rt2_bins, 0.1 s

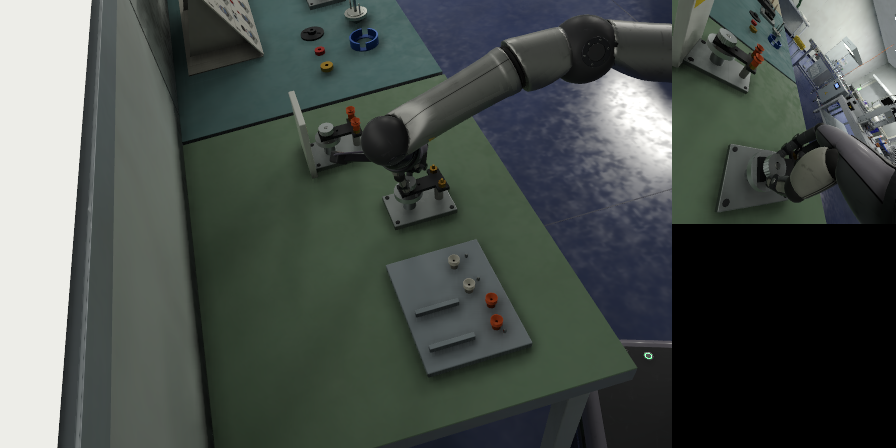R 594 -119 71, 0 0 -100, -29 -96 0, 11, tips 8 22 104, 14 56 105, 5 38 53, -8 36 46. Base. Camera 516 629 817, 19 -65 -74, -98 -12 -15

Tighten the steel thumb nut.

0 128 128 128 128 128 128 255 125 118 134 126 137 134 128 128 128 128 128 128 128 128 128
